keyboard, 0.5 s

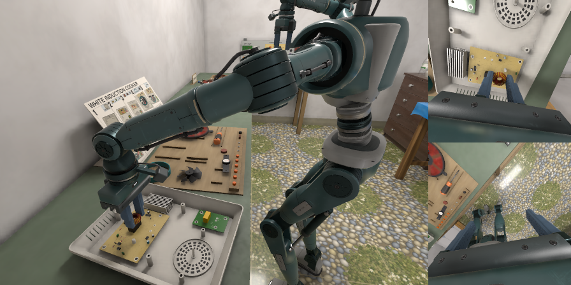R 323 90 1120, 0 100 0, 66 0 75, 110. L -196 403 378, 0 100 1, -32 1 -95, 28. Base. Camera 1275, 0 47 88, 100 1 0

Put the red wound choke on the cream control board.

L> a8 f35 s13 x5
